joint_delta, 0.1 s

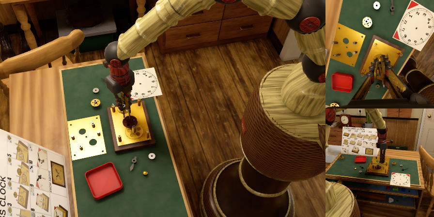R joints 4 33 28 79 0 40 -135, 673 -48 129, 0 0 -100, -76 -65 0, 10. Torso joints 385. Base. Camera 556 718 1220, -3 -57 -82, -100 1 3

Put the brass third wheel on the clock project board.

R503474484504500539497490 B500500500
